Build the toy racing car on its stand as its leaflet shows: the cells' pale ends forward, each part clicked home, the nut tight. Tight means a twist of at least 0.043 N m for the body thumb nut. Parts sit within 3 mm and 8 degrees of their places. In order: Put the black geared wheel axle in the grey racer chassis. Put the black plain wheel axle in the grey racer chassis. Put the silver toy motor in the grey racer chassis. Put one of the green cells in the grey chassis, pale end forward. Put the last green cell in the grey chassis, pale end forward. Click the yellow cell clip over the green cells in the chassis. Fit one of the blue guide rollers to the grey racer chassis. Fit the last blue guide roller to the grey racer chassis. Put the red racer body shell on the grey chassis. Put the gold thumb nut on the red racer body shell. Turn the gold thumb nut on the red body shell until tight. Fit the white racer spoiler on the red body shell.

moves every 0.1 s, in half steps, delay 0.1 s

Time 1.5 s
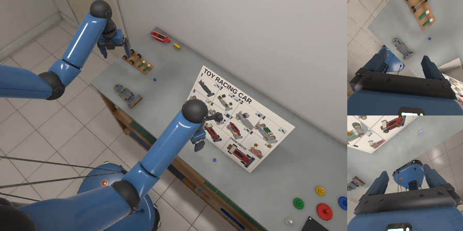C565 R516697320500600502545501411094e464661261 L435690415500600500600500501094e392654352

hold
R499500503500504500500 L499496498503500501500
R497502507498508501500 L495492496509500499500
R493504512497516502500 L490488492517500500500
R492506517497524502500 L485484489523500501500
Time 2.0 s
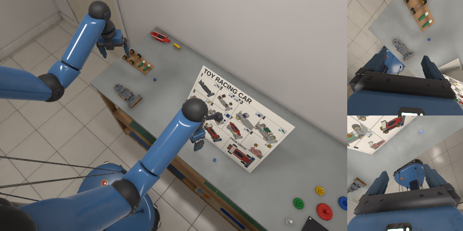C565 R516698321500600501541501409094e465660262 L435689415500600505600500501094e392655350

R491506523495528503500 L480478485527500501500
R491506526493534505500 L477472484533500502500
R489508527493536505500 L476470483537500501500
R488508528493536505500 L475468481536500500500
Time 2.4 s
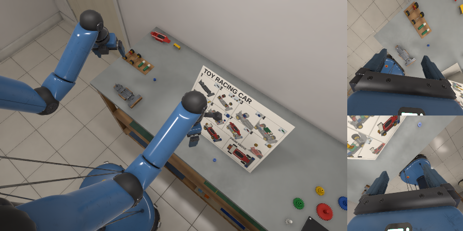C565 R514699326497600497519497402094e467659266 L430684412499596527600500501094e387660340

R486506526493536505500 L472466480536500500500
R488506525493536505500 L471466479537500501500
R488504525493536505500 L470464477536500502500
R488504525492536503500 L469460475534500501500
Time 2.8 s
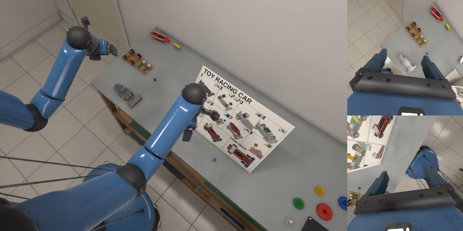C565 R511701332492599493491492401094e469656272 L424676407499585553600500501094e378665326

R486504526492536503500 L466458475536502500500
R485502525493536505500 L463458474537502501500
R487500523492536506500 L466460475533500502500
R487500523491536504500 L471466479527500501500
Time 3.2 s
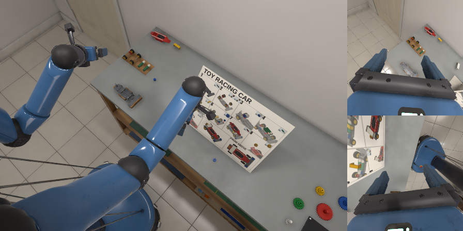C565 R508702337486599490465485408094e471653277 L417667401500568573600500500094e366666313

R486500522491536504500 L480476485519500499500
R486500522491536504500 L487486492512500499500
R486498522489534505500 L492492496507500500500
R486496522490534507500
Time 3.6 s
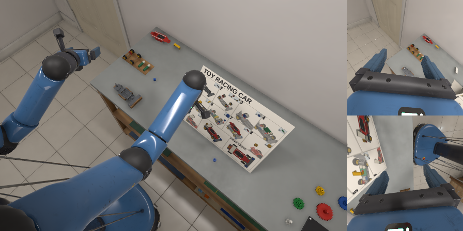C565 R505702342480597487442477422094e473649283 L412662398500558582600500500094e358666307

R485496520490536507500
R484494518489536505500
R485492517489534505500
R484492516489534505500
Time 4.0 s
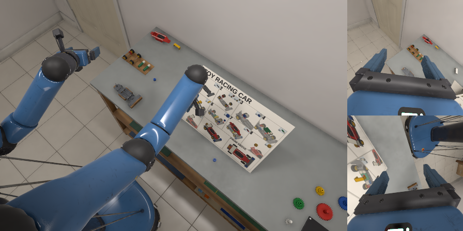C565 R502701347471595485424468443094e475645288 L412662398500557582600500500094e357665306

R484492518489536505500
R482492517487536506500
R484490516487534506500
R484490516487534506500
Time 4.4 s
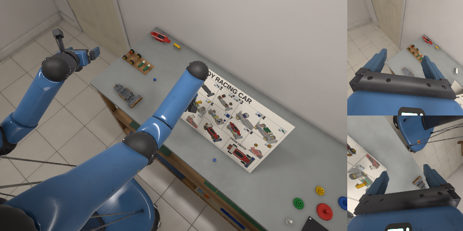C565 R498699350463592485414461468094e477641291 L412662398500557582600500500094e357665306

R484488516487534506500
R483488514487534506500
R483486514487534506500
R483486514486534507500
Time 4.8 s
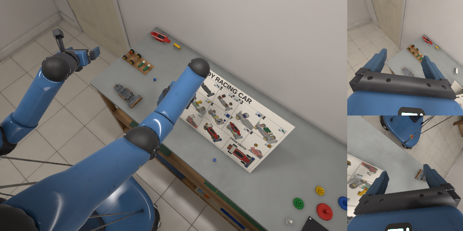C565 R495697354455588487411455496094e478638294 L412662398500557582600500500094e357665306

R483486514487534509500
R485488513487534509500
R485486513486534507500
R485484513486532507500
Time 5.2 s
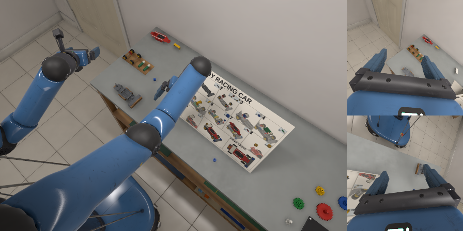C565 R492694357448585490416451520094e480636295 L412662398500557582600500500094e357665306

R483484514487532509500
R483484511487534509500
R483484511485534510500
R483484511485532510500
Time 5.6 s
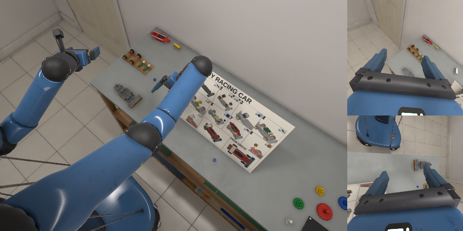C565 R488691360440580496429449549094e480636295 L412662398500557582600500500094e357665306

R485482513485532510500
R485482510485532510500
R485480510485532510500
R485480510483532511500
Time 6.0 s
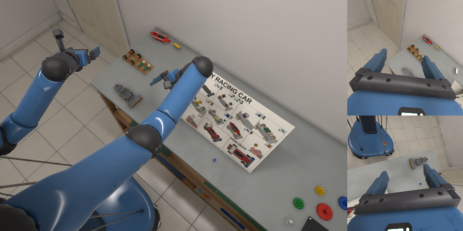C565 R484687362434575502448452570094e480637294 L412662398500557582600500500094e357665306

R485478510483532511500
R484476509483532511500
R485476506485532513500
R486476505483532514500
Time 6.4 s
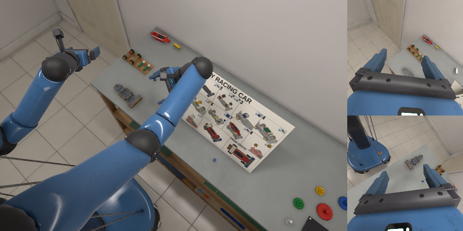C565 R481683364430570509468457585094e479639292 L412662398500557582600500500094e357665306

R491482504487522509500
R495490503495510503500
hold
hold
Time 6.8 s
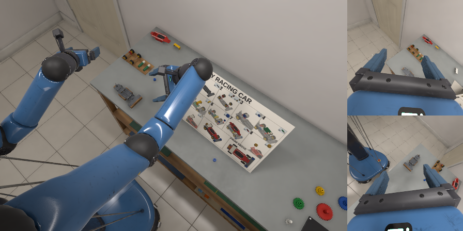C565 R479679365427567515486464592094e478641290 L412662398500557582600500500094e357665306

R499498498498500501500
R494488502492512506500
R488476503485524510500
R487470502482530512500
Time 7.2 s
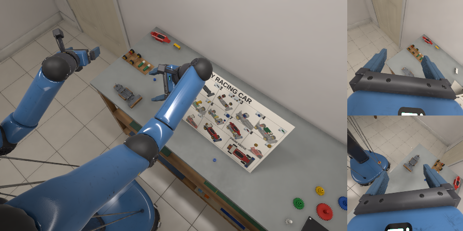C565 R479678366426566516490466594094e478642290 L412662398500557582600500500094e357665306

R486468500482530512500
R484468501482530512500
R484468501482530512500
R486468500480530514500
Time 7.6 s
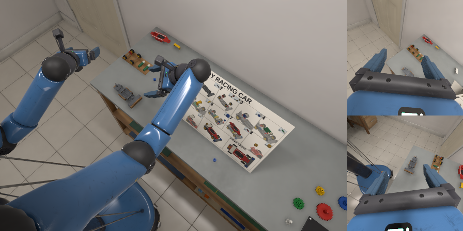C565 R476671366425562524514480597094e475646286 L412662398500557582600500500094e357665306

R486468500482528512500
R487472499486524512500
R490478500490520510500
R494484499493514507500
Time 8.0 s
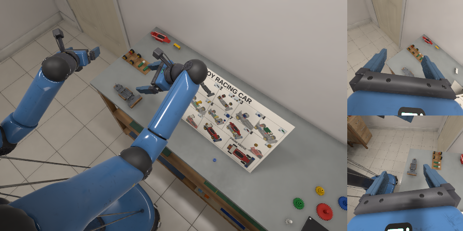C565 R472664366426558533537496593094e473649283 L412662398500557582600500500094e357665306

R497490499495508503500
hold
R498498501498500501500
hold
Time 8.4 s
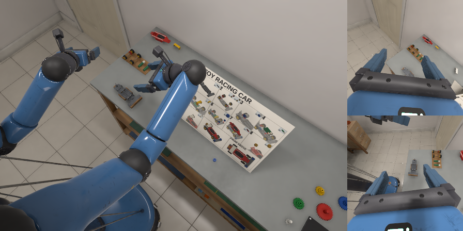C565 R472662366426558535542500591094e472650281 L412662398500557582600500500094e357665306

hold
R499500498
hold
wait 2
B502500502
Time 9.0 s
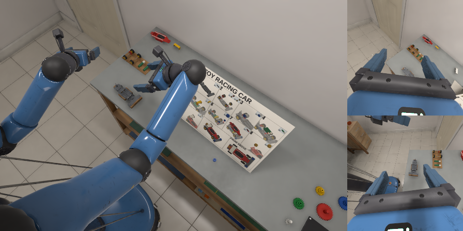C565 R472662366426558534542500591094e472650282 L412662398500557582600500500094e357665306

B507502509
B514504519
B520505528
B526506536
